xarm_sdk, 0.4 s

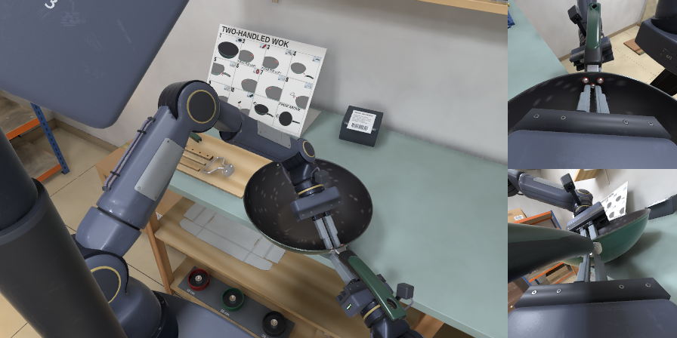R 426 -129 55, 54 84 7, 81 -50 -30, 7. L 448 -105 67, -48 -68 -55, -77 63 -11, 8. Base. Camera -70 -199 746, 64 38 -67, 51 -86 0
right.set_servo_cartesian([425.7, -129.1, 54.5, -77.3, -72.0, -45.2])
right.set_gripper_position(55)
left.set_servo_cartesian([447.7, -104.8, 67.3, -168.2, -55.8, -139.2])
left.set_gripper_position(61)
base.move(0.0, 0.0, 0.0)

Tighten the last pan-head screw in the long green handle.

right.set_servo_cartesian([427.3, -124.9, 57.1, -76.5, -72.6, -45.8])
right.set_gripper_position(35)
left.set_servo_cartesian([444.8, -109.8, 65.3, -153.1, -52.6, -154.9])
left.set_gripper_position(33)
base.move(0.0, 0.1, 0.0)
